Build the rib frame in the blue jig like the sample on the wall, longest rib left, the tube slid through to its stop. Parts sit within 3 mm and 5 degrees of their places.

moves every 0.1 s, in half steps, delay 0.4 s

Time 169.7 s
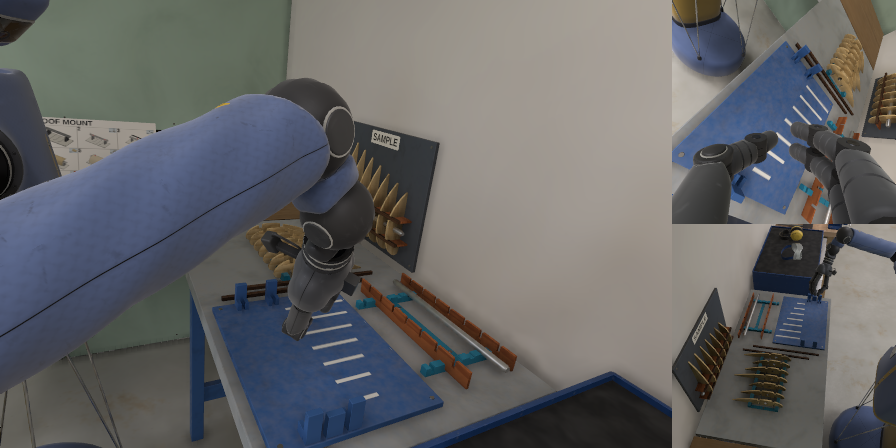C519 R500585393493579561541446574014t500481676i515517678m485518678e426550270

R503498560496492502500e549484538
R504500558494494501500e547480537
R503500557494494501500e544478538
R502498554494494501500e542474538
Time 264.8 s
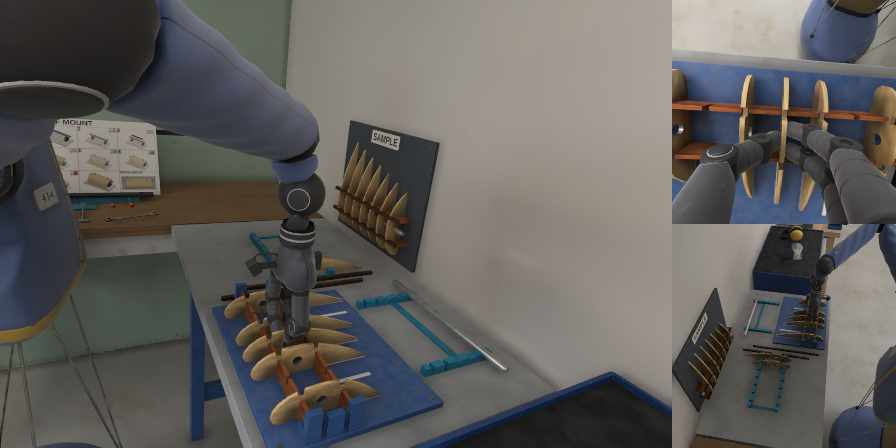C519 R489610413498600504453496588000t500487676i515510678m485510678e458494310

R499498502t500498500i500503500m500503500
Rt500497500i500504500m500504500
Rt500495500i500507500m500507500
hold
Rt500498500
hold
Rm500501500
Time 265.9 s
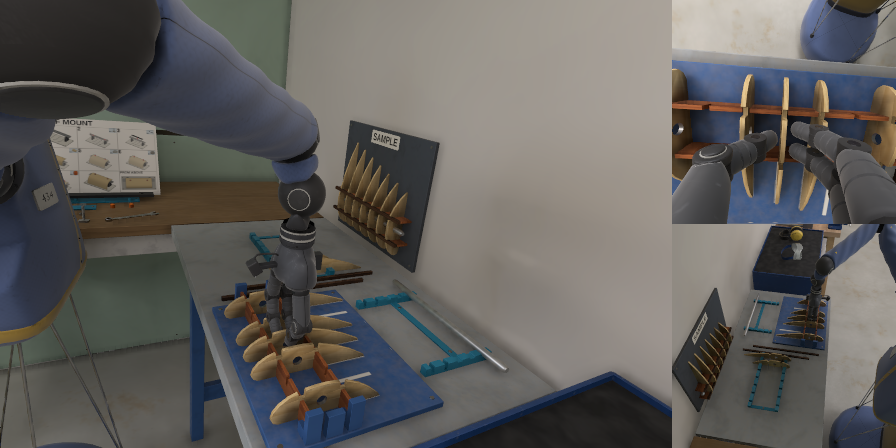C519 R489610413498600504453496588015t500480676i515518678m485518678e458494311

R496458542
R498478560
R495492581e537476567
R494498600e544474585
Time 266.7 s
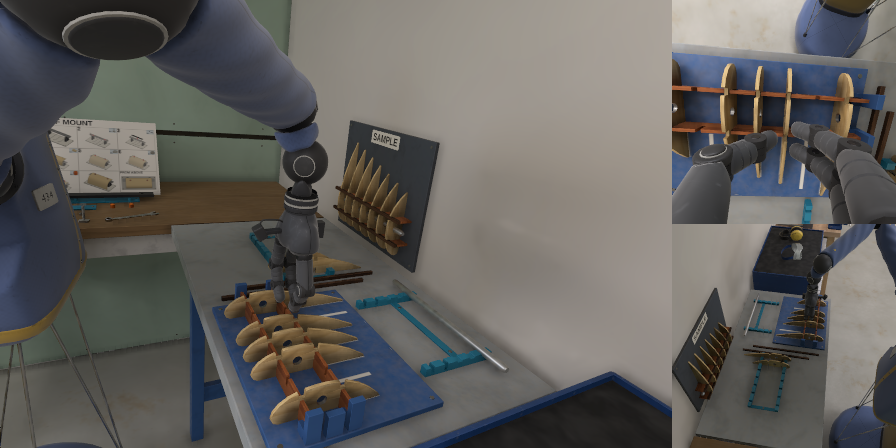C519 R489599428498600503453496588016t500480676i515518678m485518678e461485321

R493498614e535494601
R493496614502502501500e532496601
R493498614e527498602
R493496614e522500601
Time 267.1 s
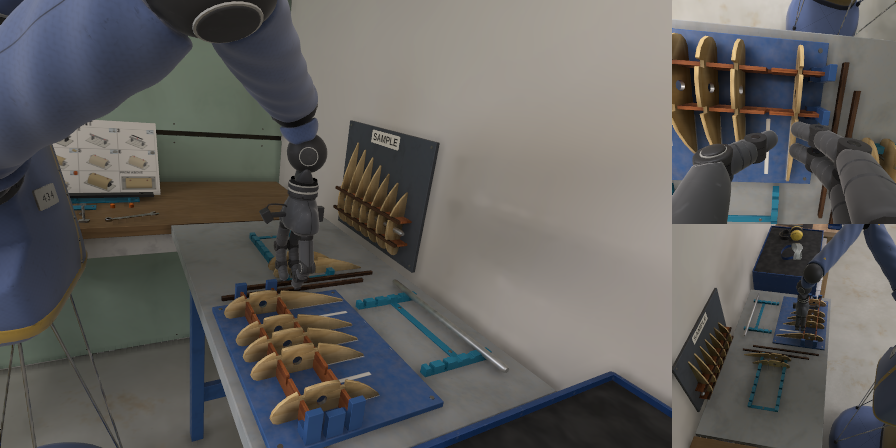C519 R488600451498600503453496588016t500480676i515518678m485518678e470480343

R491498613e520504601
R493498614e516506603
R492498611e512506601
R493498604e508508593
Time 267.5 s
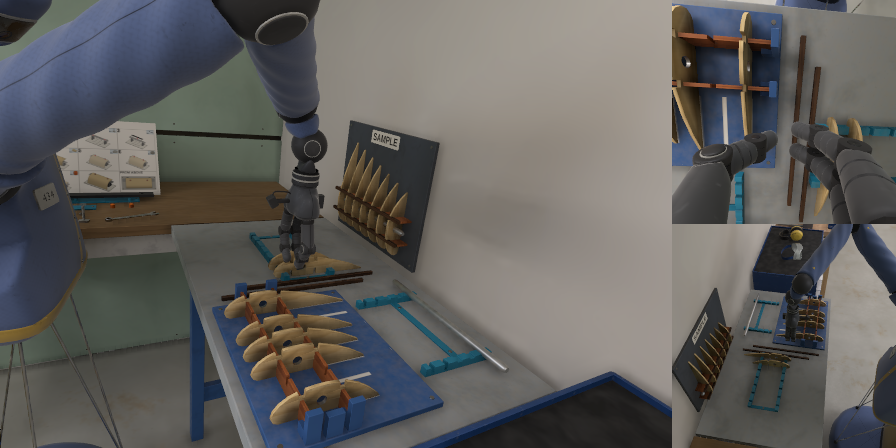C519 R487600475497600503454496589016t500480676i515518678m485518678e477477366

R494502590e506510579
R493510570
R496518546
R497522525
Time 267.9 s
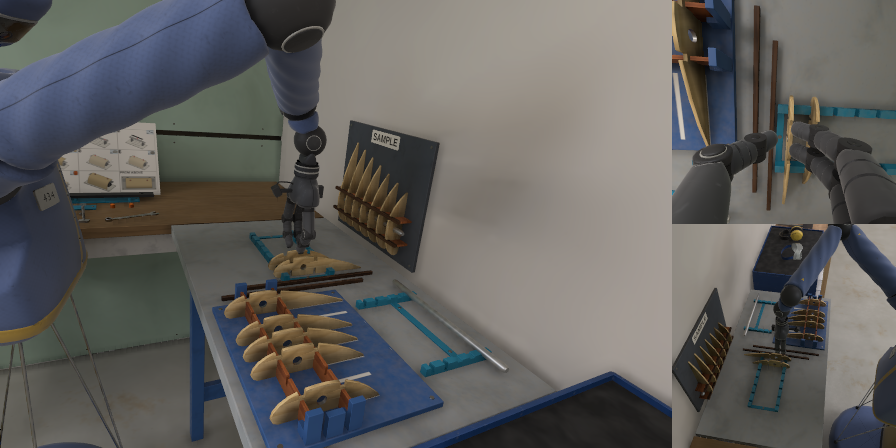C519 R486600498497600503454496589016t500480676i515518678m485518678e480477389

R497518508
hold
R497500500
hold
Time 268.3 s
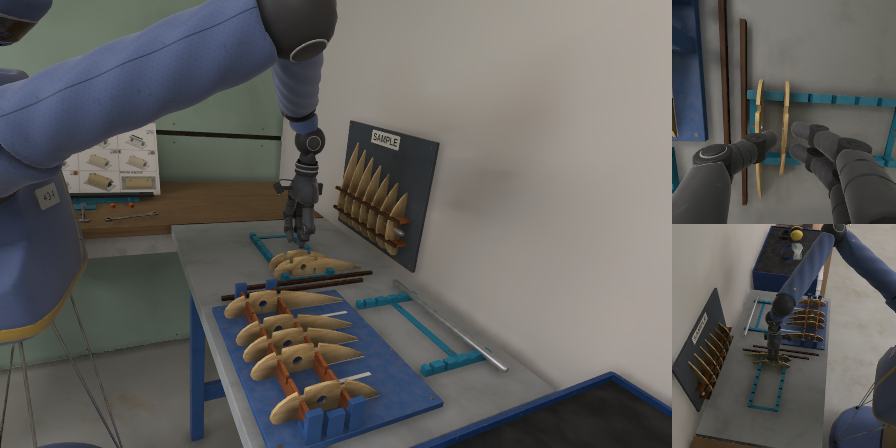C519 R485603511497600503454496589016t500480676i515518678m485518678e481479403

hold
hold
hold
hold
R497498500
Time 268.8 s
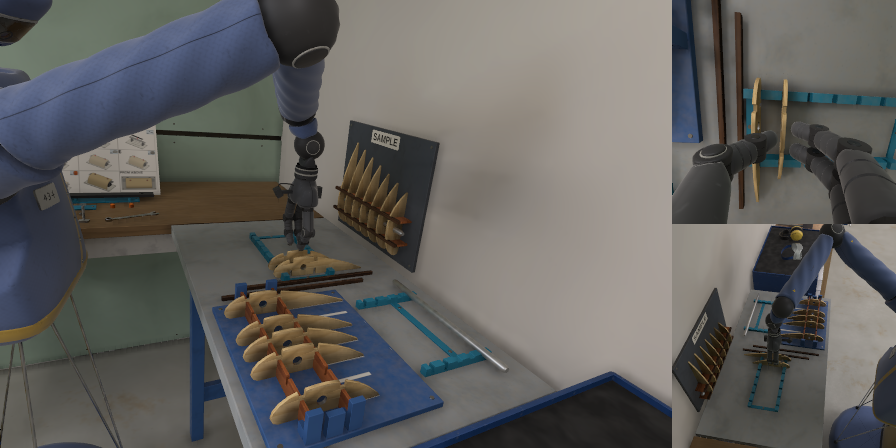C519 R485605512498600504454496589016t500480676i515518678m485518678e481481404

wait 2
R497504500
R498512499500502500500
R500516500
R499516502
R496516502
R496518502
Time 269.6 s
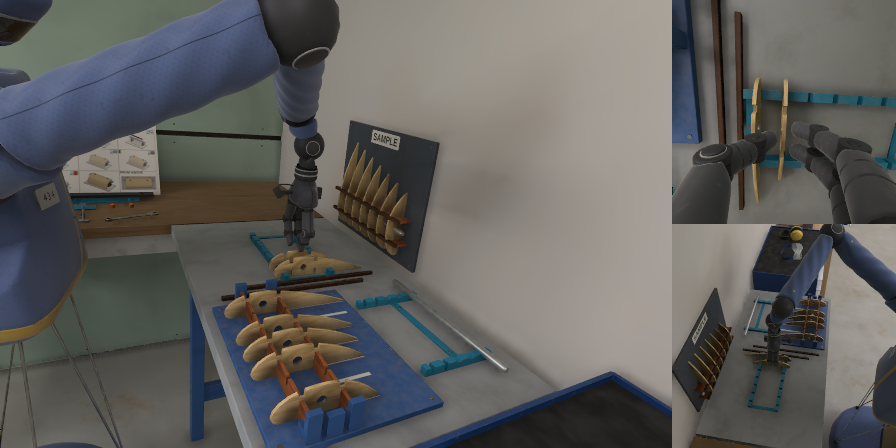C519 R485605512498600504454495589016t500480676i515518678m485518678e482482404

R496518502
R498514503
hold
hold
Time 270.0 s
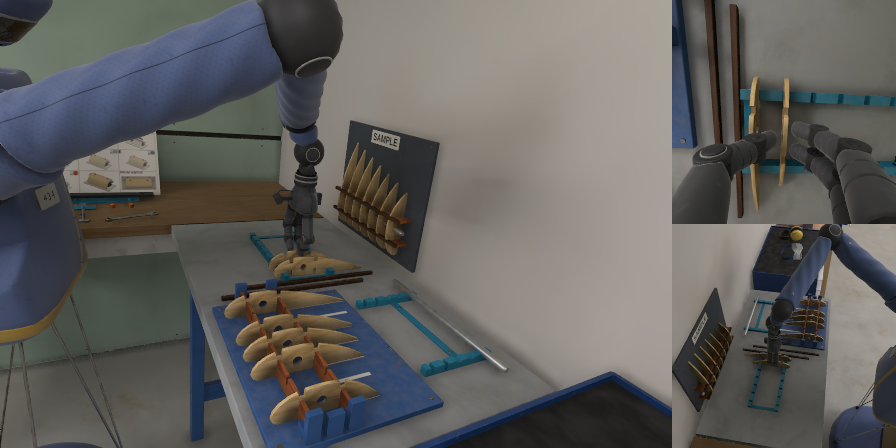C519 R485609512498600504455495589016t500480676i515518678m485518678e483484405

R497496500
hold
Rt500504500i500496500m500496500
Rt500505500i500495500m500495500
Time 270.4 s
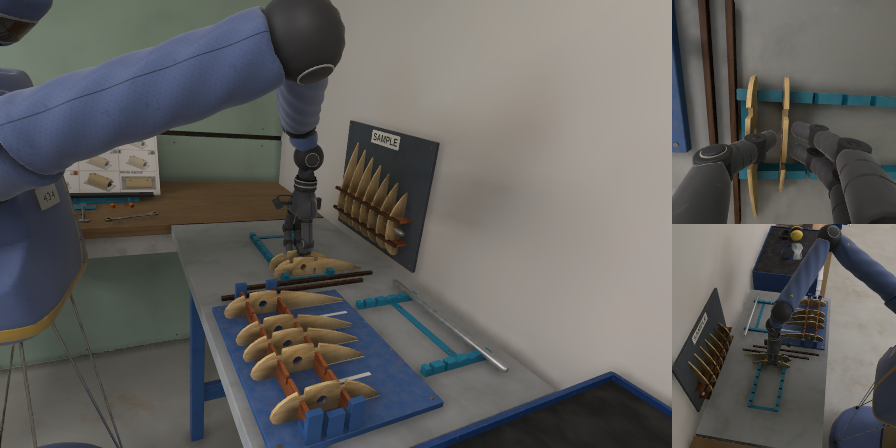C519 R485612512497600504455495589016t500480676i515518678m485518678e484486405

Rm500495500
Rt500505500i500495500m500495500
Rt500505500i500495500m500495500
Ri500495500m500495500
Rt500503499i500497499m500496499
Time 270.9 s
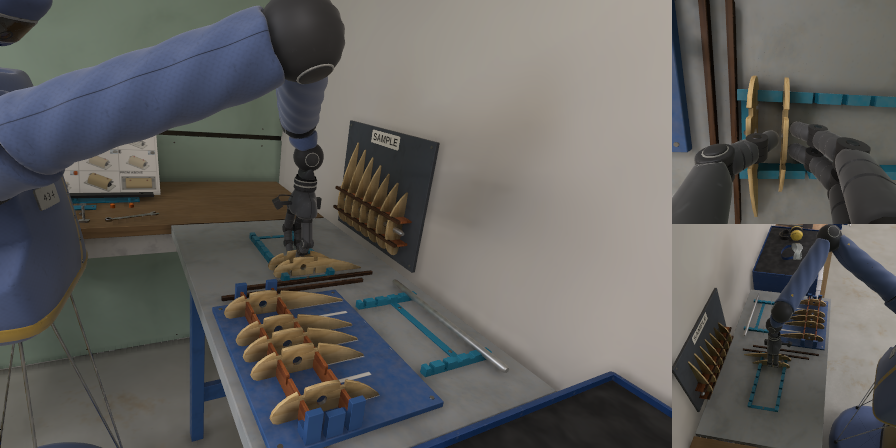C519 R485612512498600504455495589010t500483676i515516678m485516678e484486405

Rt500512494i500491496m500490495
Rt500520489i500485492m500484492
Rt500522488i500484492m500483491
R497494500t500522489i500483493m500482492e496494505
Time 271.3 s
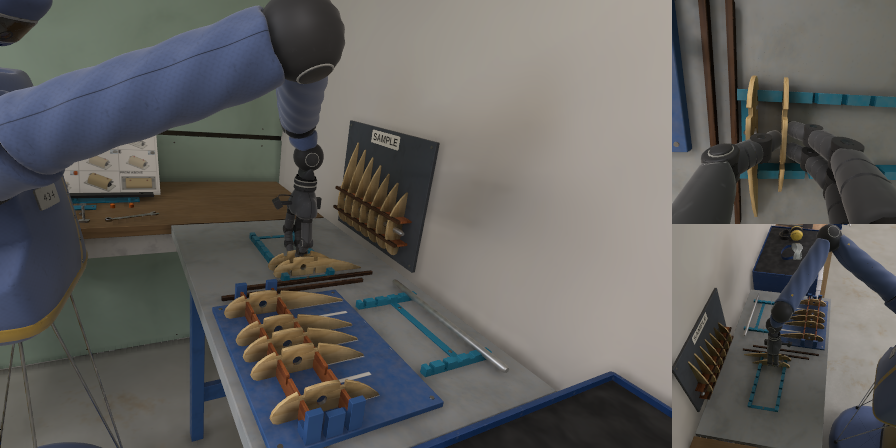C519 R485612512498600504455495589003t500487677i515512679m485512679e484486405

R497480500i500483493
R497462500
R498440499
R498426496
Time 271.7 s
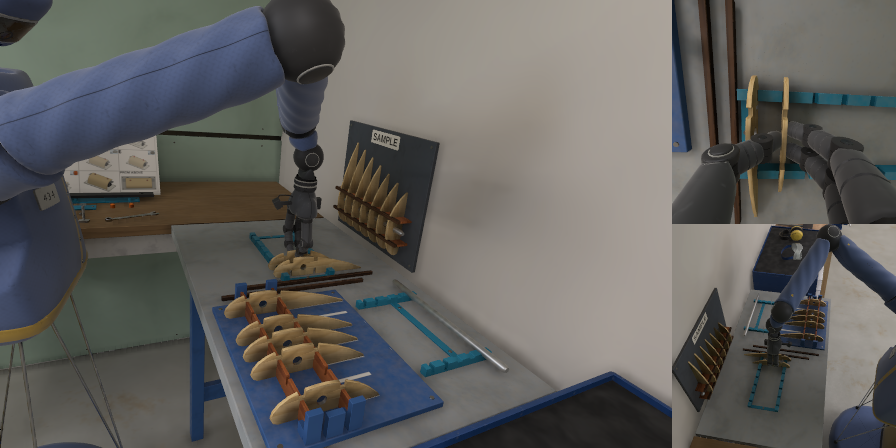C519 R485612512497600504455495589000t500488676i515511677m485511678e484486405

R499428477e479460472
R503442455
R507462433
R509482420
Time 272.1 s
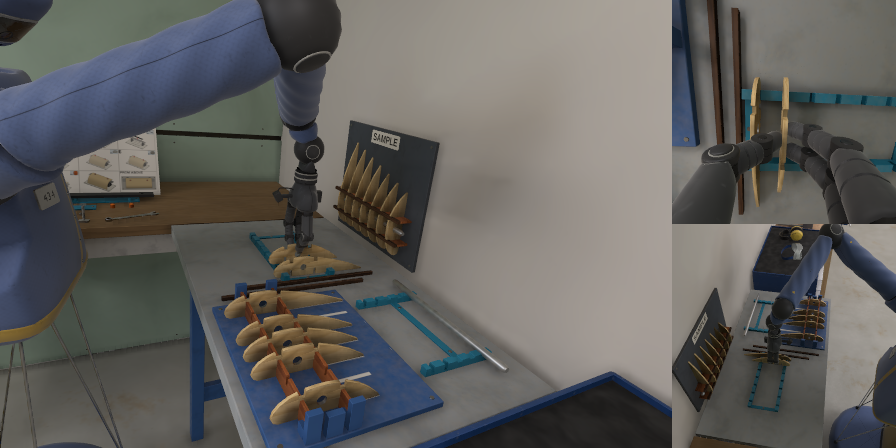C519 R485605512497600504455495589000t500488676i515511678m485511678e482482404

R510496406e497500413
R512498397e492500407
R511498391e489504400
R511496391e486508401
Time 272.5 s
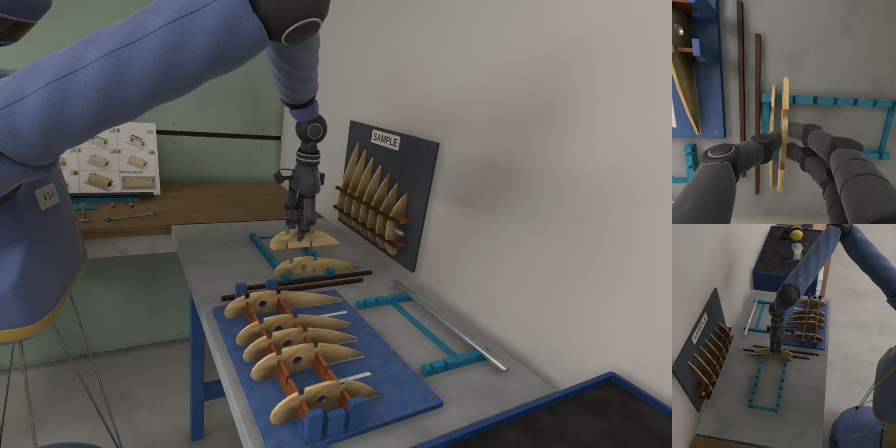C519 R486593503498600504455495589000t500488676i515511678m485511678e478475394

R512498392e484510401
R512496392e479512400
R512498392e475514402
R512498392e471514404
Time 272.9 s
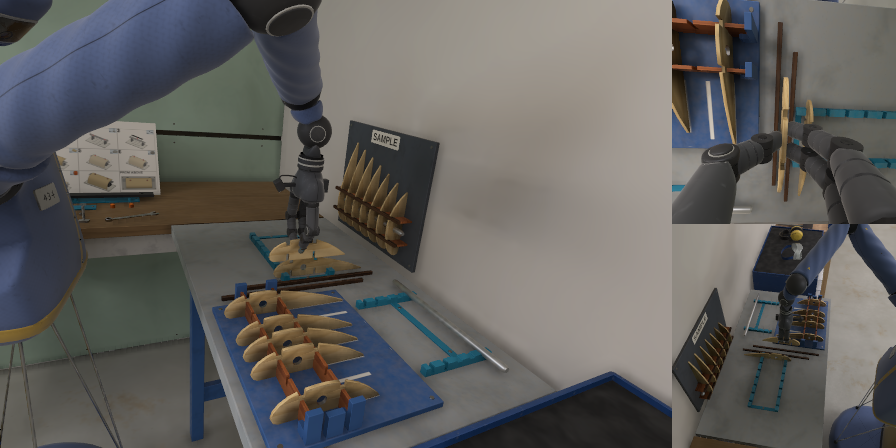C519 R489593482498600504455495589000t500488676i515511678m485511678e476474373

R512496392e468516405
R512496392e466520405
R512498392e464524407
R511498391e462526410
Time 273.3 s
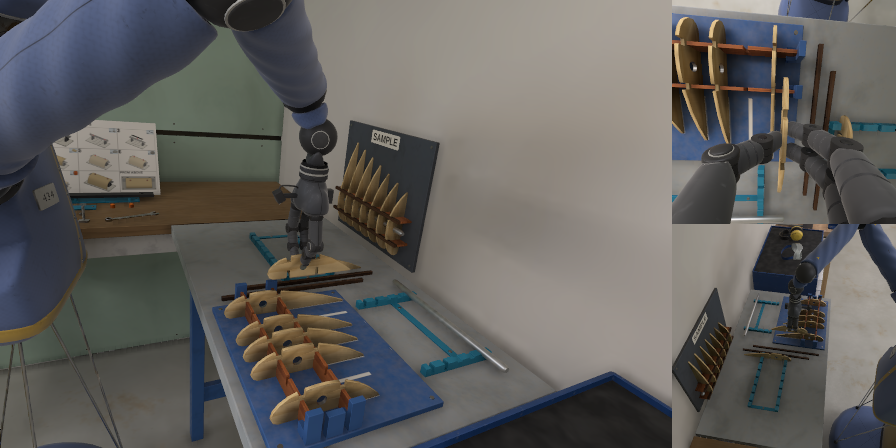C519 R492593459498600505455495589000t500488676i515511678m485511678e472476351

R512496392e458526412
R512496392e456530415
R512496392e455532417
R511498394e454534421
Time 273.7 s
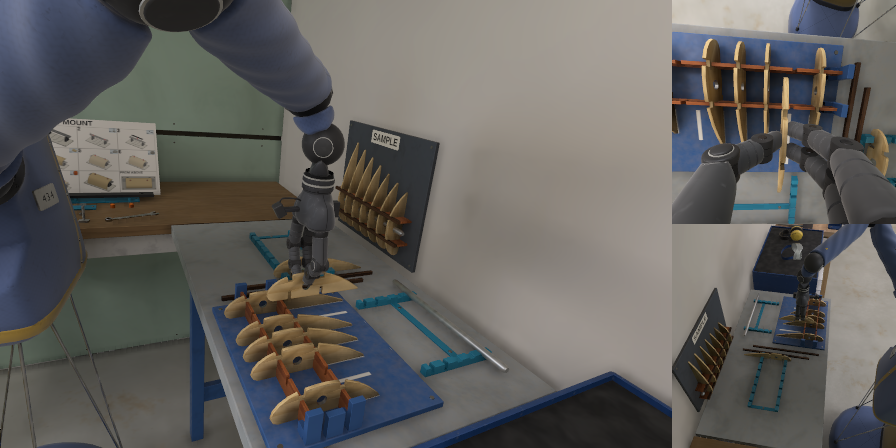C519 R495593436498600505455495589000t500488676i515511678m485511678e464480330

R510496403e458534432
R509500414e464534441
R508508432e473530455
R505524449
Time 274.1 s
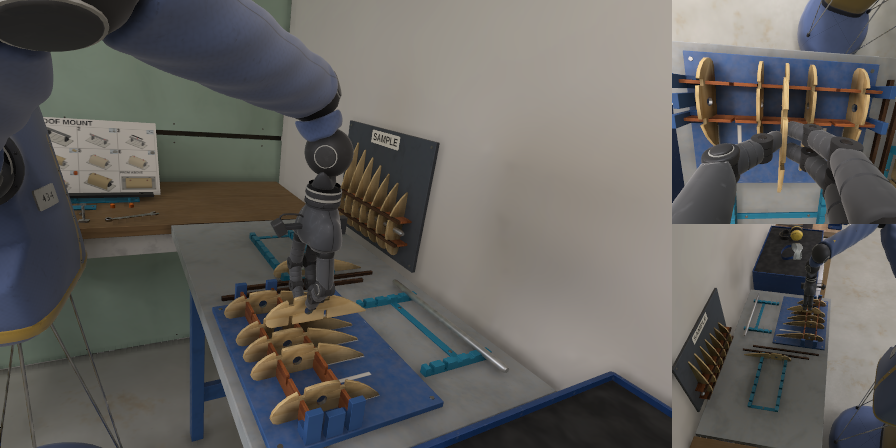C519 R498593413497600505455495589000t500488676i515511678m485511678e454486312

R502526474
R499522492
R497512500
hold
